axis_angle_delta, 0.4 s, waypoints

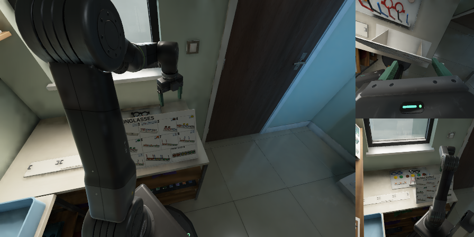R 296 -439 345, 0 0 -100, -20 -98 0, 92. Base. Head -46 45. Camera -114 -61 776, 49 -51 -71, -72 -69 0

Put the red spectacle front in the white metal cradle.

position: 8.1 2.0 -6.0; rotation: 0.00 0.00 -1.00 40.3; gripper: 7.0
base: 0.0 0.0 0.0
